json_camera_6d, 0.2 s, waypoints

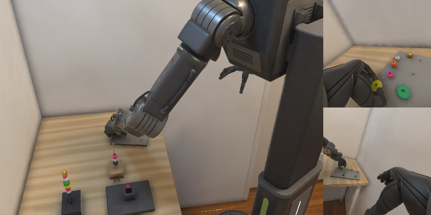R 278 -94 1329, -48 79 37, -76 -59 27, 81, tips 13 -10 103, 18 89 104, 3 90 105, -11 90 102, -24 88 86. L -175 107 1374, 20 58 79, 86 28 -42, 9, tips 15 -23 90, 15 -53 91, 5 -37 57, -8 -34 51, -18 -34 46. Base. Camera 882, -1 -82 -57
{"right": {"position": [0.278, -0.094, 1.329], "rotation": [-0.429, 0.151, -0.890, -0.762, -0.589, 0.268], "gripper": 0.081, "thumb": [0.013, -0.010, 0.103], "index": [0.018, 0.089, 0.104], "middle": [0.003, 0.090, 0.105], "ring": [-0.011, 0.090, 0.102], "little": [-0.024, 0.088, 0.086]}, "left": {"position": [-0.175, 0.107, 1.374], "rotation": [0.467, -0.764, 0.446, 0.862, 0.279, -0.423], "gripper": 0.009, "thumb": [0.015, -0.023, 0.090], "index": [0.015, -0.053, 0.091], "middle": [0.005, -0.037, 0.057], "ring": [-0.008, -0.034, 0.051], "little": [-0.018, -0.034, 0.046]}, "base": [0.000, 0.000, 0.000]}

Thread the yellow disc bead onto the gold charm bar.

{"right": {"position": [0.278, -0.094, 1.329], "rotation": [-0.430, 0.151, -0.890, -0.763, -0.588, 0.268], "gripper": 0.081, "thumb": [0.013, -0.010, 0.103], "index": [0.018, 0.089, 0.104], "middle": [0.003, 0.090, 0.105], "ring": [-0.011, 0.090, 0.102], "little": [-0.024, 0.088, 0.086]}, "left": {"position": [-0.176, 0.074, 1.339], "rotation": [0.476, -0.760, 0.442, 0.853, 0.277, -0.443], "gripper": 0.000, "thumb": [0.015, -0.031, 0.087], "index": [0.016, -0.046, 0.088], "middle": [0.005, -0.037, 0.055], "ring": [-0.008, -0.034, 0.049], "little": [-0.017, -0.033, 0.045]}, "base": [0.000, 0.000, 0.000]}
